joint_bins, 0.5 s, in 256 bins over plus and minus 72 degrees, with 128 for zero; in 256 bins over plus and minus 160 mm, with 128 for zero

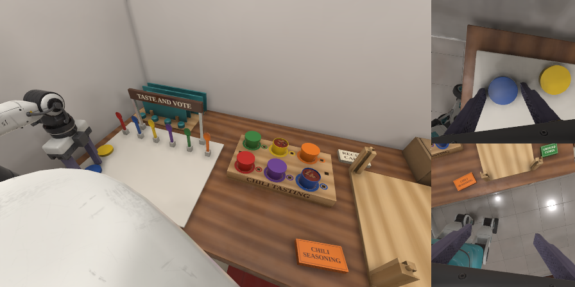R joints 156 55 -113 114 -44 106 -122, 300 -250 386, 0 0 -100, 0 -100 0, 128. L joints 105 126 -111 97 -100 83 -77, 147 653 25, 0 0 -100, 77 63 0, 72. Torso joints 371. Base. Head 43 42. Camera 131 56 526, 54 50 -67, 68 -74 0

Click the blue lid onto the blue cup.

128 128 128 128 128 128 128 255 128 128 127 127 128 127 128 103 128 128 128 128 128 128
